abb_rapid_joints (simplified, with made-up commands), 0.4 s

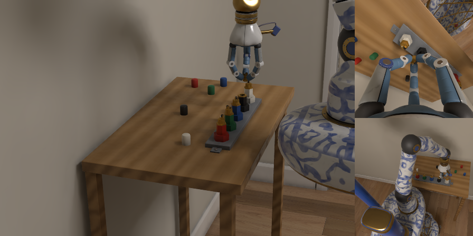R joints 22 19 -12 121 6 40 -138, 378 -209 103, 1 -1 -100, -16 99 -1, 10, tips 0 -13 146, 12 7 146, -10 6 146. Torso joints 511. Base. Camera -12 1306 625, 34 -86 -38, -93 -35 -3
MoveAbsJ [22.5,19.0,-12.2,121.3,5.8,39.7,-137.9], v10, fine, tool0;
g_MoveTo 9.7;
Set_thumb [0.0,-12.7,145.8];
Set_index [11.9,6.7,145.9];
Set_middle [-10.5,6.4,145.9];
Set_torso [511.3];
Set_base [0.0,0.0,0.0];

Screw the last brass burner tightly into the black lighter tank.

MoveAbsJ [24.8,19.0,-4.6,125.7,2.4,35.1,-159.4], v100, fine, tool0;
g_MoveTo 0.0;
Set_thumb [0.0,4.2,135.8];
Set_index [-11.0,-5.5,130.1];
Set_middle [11.2,-6.6,130.6];
Set_base [0.0,0.1,0.0];
